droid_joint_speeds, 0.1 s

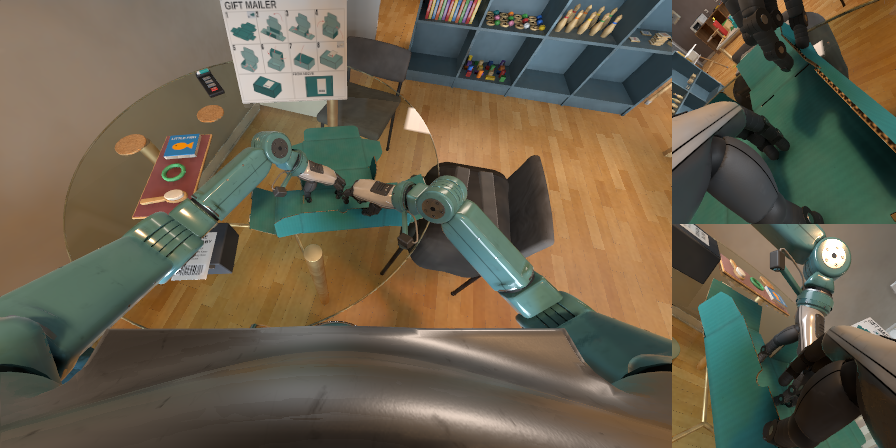R joints 23 28 -35 115 44 -54 -14, 451 -51 77, 18 25 -95, 54 78 31, 24, tips 7 21 124, 15 75 125, 6 44 74. L joints 50 13 -46 70 63 -67 -48, 529 35 17, 1 0 -100, -20 98 0, 70, tips 16 -3 125, 21 -88 125, 4 -88 125. Torso joints 278. Base. Head 0 62. Camera 141 0 564, 47 0 -88, 0 -100 0

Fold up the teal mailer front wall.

[-0.21, 0.07, 0.13, 0.44, -0.21, -0.08, 0.28, 0.75, 0.018, -0.008, -0.001, 0.000, 0.000, 0.000, 0.000, 0.000, 0.000, 0.00, 0.00, 0.00, 0.01, 0.00, 0.00, 0.01, 0.26, 0.000, 0.000, 0.000, 0.000, 0.000, 0.000, 0.000, 0.000, 0.000, 0.001, 0.000, 0.000, 0.00, 0.00, 0.00]
